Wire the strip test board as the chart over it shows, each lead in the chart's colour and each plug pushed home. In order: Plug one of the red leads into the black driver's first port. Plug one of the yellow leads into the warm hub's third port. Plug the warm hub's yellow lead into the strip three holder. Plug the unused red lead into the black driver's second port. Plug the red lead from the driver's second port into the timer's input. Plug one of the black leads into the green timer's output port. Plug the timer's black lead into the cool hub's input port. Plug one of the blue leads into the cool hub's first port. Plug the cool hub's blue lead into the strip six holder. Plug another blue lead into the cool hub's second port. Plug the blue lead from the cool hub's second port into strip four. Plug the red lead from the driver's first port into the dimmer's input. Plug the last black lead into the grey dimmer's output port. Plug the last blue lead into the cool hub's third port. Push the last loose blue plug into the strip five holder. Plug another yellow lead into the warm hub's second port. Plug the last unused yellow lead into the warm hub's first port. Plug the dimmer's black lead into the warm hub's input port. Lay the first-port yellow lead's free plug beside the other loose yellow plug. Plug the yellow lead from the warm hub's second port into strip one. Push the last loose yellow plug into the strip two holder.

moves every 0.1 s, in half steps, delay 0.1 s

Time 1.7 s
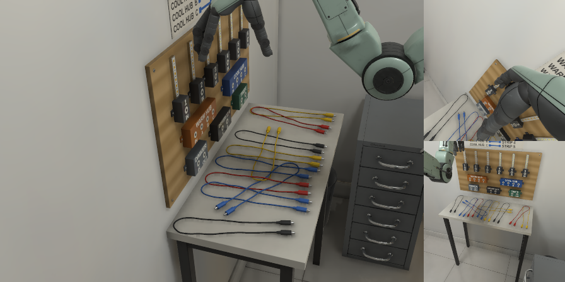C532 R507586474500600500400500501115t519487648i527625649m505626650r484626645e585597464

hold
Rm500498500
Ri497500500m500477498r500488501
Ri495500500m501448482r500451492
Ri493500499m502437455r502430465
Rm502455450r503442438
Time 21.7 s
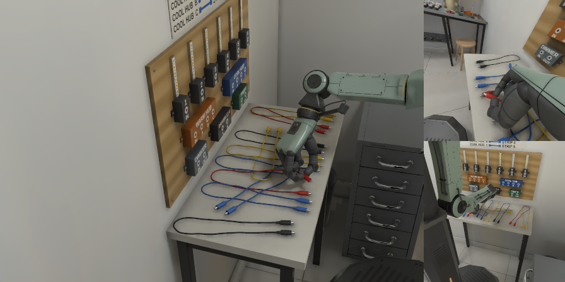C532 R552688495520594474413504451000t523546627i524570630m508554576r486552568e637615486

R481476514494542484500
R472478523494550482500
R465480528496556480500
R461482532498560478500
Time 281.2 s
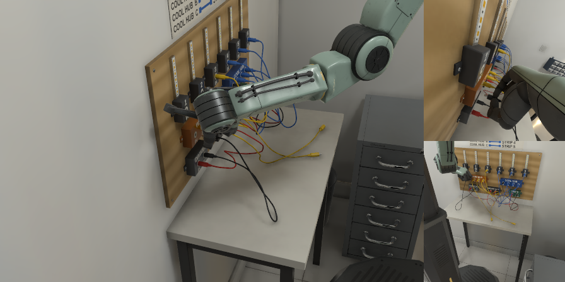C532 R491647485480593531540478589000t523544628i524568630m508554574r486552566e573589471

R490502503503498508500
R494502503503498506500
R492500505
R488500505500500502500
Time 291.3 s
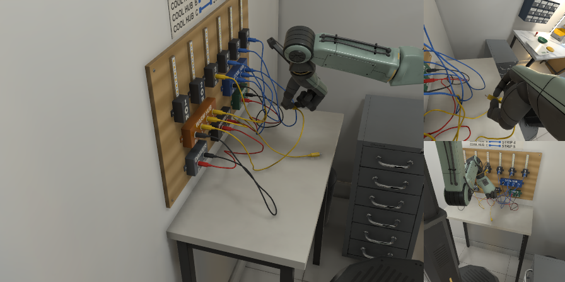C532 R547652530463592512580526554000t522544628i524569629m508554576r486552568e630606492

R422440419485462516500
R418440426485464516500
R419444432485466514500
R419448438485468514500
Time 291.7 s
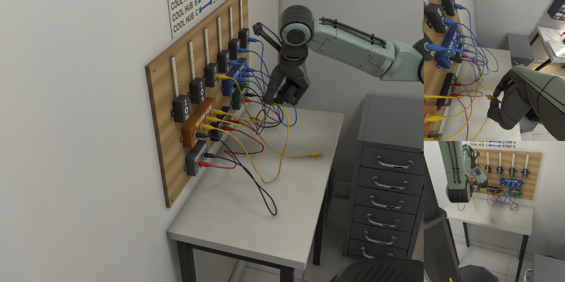C532 R529639512452587492560539570000t522544628i524569629m508554576r486552568e623606493

R418452446485470512500
R419456458485474510500
R423462472483478508500
R426470483484480506500
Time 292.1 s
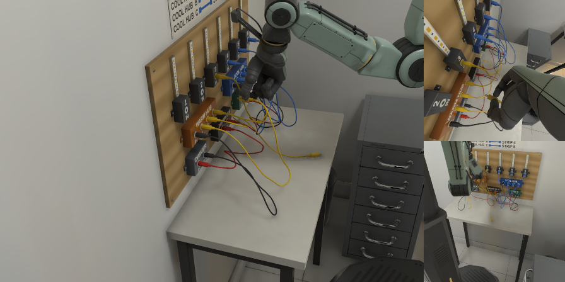C532 R514630501450583475543549575000t522544628i524569629m508554576r486552568e610605492

R433478493486484505500
R446484499488490503500
R462490504490494501500
R478494504494496503500
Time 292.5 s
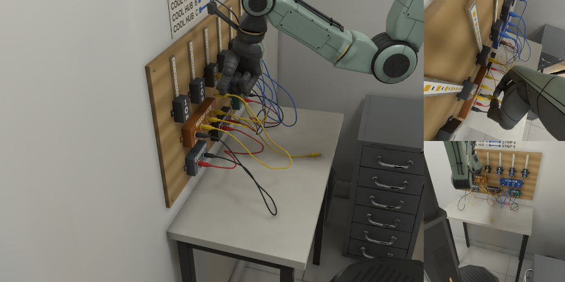C532 R498624498452577459532559574000t522544628i524569629m508554576r486552568e597602493

R490496503498498502500
R498498500
hold
hold
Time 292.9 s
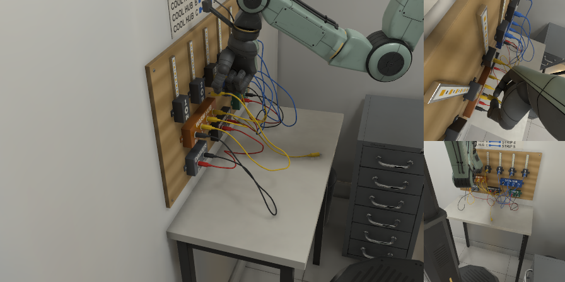C532 R496624499452576457531561573000t522544628i524569629m508554576r486552568e594601494

hold
hold
hold
hold
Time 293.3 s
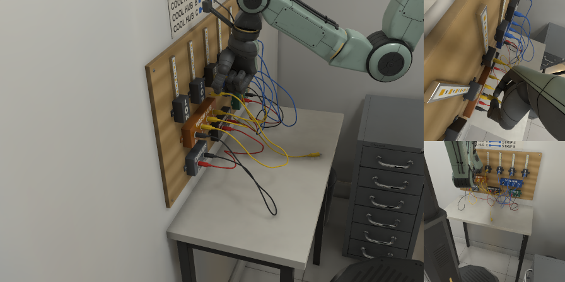C532 R496624499451576457531561573000t522544628i524569629m508554576r486552568e595602494

hold
hold
hold
R496502502
R490504505
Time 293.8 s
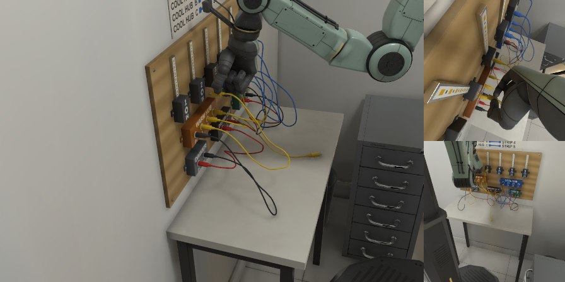C532 R496624499451576457531561573000t522544628i524569629m508554576r486552568e595602494

R490502505
R492500503
R490500503500500502500
R486500505
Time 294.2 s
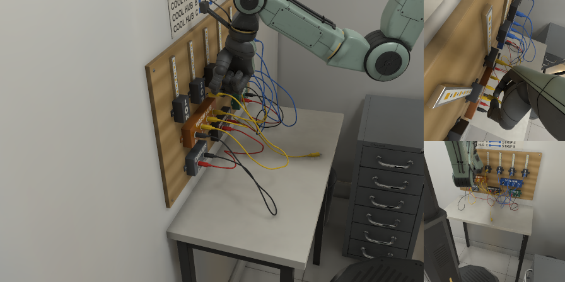C532 R494624499452576457531561573000t522544628i524569629m508554576r486552568e593601494

R486498505
R486498505
R488498505
R484498506
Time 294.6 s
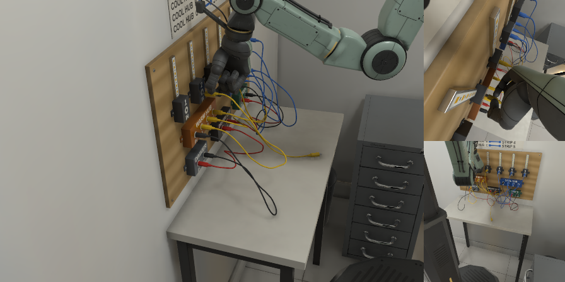C532 R492624500451576457531561573000t522544628i524569629m508554576r486552568e591600495

R482500506
R480500506
R479500506
R480498506
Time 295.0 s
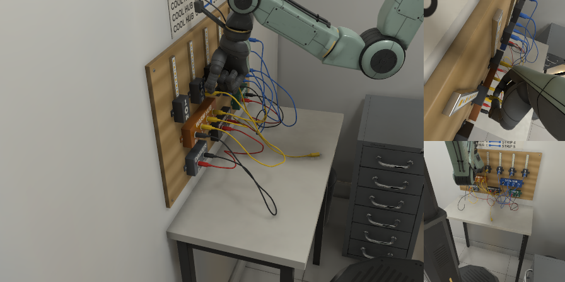C532 R491624501451576457531561573000t520545627i524569630m508554576r486552568e590600495

R480496506
R480498506
R480498506t506517491m500500499
hold
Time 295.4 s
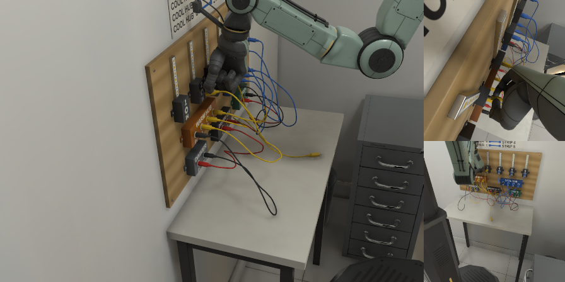C532 R490624501451576457531561573000t519545626i524570630m508554576r486552568e589600495

hold
hold
Rt506518491i504480488
hold
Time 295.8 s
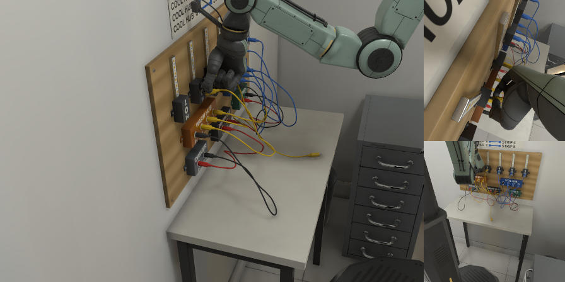C532 R489624502451576457531561573000t519545626i524570630m508554575r486552568e589599495

hold
hold
hold
hold
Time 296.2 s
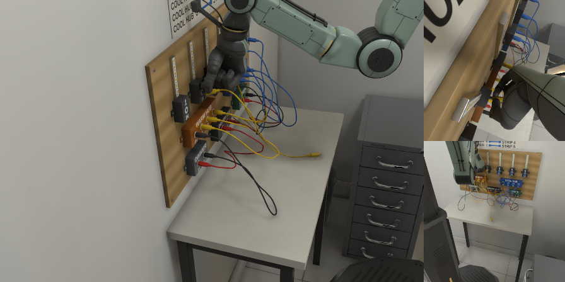C532 R489624502451576457531561573000t519546627i525570631m508554575r486552568e589599495

hold
hold
hold
hold
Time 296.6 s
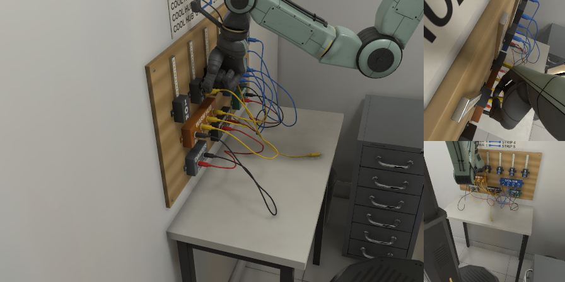C532 R489624502451576457531561573000t519546627i525570631m508554575r486552568e589599495

hold
hold
hold
hold
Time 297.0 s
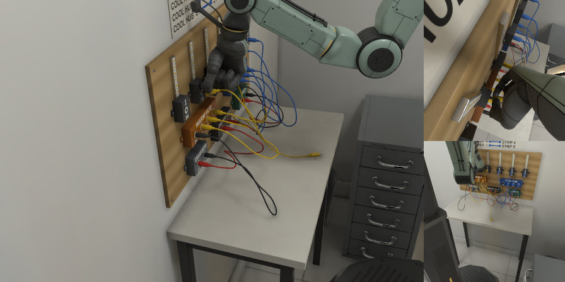C532 R489624502451576457531561573000t519546627i525570631m508554575r486552568e589599495

hold
R496498498
R502498496
R509500493
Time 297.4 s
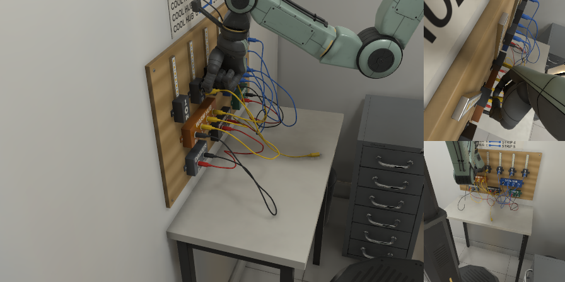C532 R489624502451576458530561573000t520546627i525570631m508554575r486552568e589600495

R517502492t505518490
R521500492
R520500494
R510500497
